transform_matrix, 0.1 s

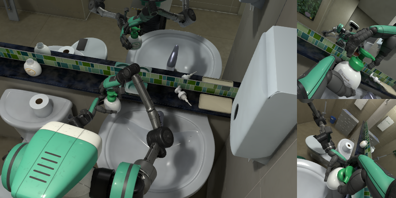R 495 -6 1155, -1 0 -100, 1 100 0, 67, tips 15 6 125, 21 88 126, 4 87 125, -12 96 122, -27 94 107. L 501 -5 1079, 41 -87 -27, -91 -38 -15, 78, tips 13 -1 125, 21 -98 126, 4 -89 125, -12 -91 122, -27 -92 108. Base. Camera -324 -346 2310, 58 11 -80, 20 -98 1
right matrix: -1.000 0.011 -0.011 0.495 0.011 1.000 -0.004 -0.006 0.011 -0.004 -1.000 1.155; gripper: 0.067; thumb: 0.015 0.006 0.125; index: 0.021 0.088 0.126; middle: 0.004 0.087 0.125; ring: -0.012 0.096 0.122; little: -0.027 0.094 0.107
left matrix: -0.026 -0.912 0.409 0.501 -0.306 -0.382 -0.872 -0.005 0.952 -0.148 -0.270 1.079; gripper: 0.078; thumb: 0.013 -0.001 0.125; index: 0.021 -0.098 0.126; middle: 0.004 -0.089 0.125; ring: -0.012 -0.091 0.122; little: -0.027 -0.092 0.108
base: 0.000 0.000 0.000

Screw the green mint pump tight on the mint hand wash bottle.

right matrix: -0.921 -0.389 -0.001 0.497 -0.389 0.921 -0.004 -0.006 0.002 -0.003 -1.000 1.155; index: 0.021 0.088 0.125; middle: 0.004 0.088 0.125; ring: -0.012 0.091 0.122; little: -0.028 0.091 0.109
left matrix: -0.030 -0.923 0.384 0.501 -0.304 -0.358 -0.883 -0.005 0.952 -0.143 -0.270 1.079; gripper: 0.063; thumb: 0.017 -0.039 0.121; index: 0.020 -0.083 0.129; middle: 0.005 -0.079 0.124; little: -0.027 -0.093 0.108
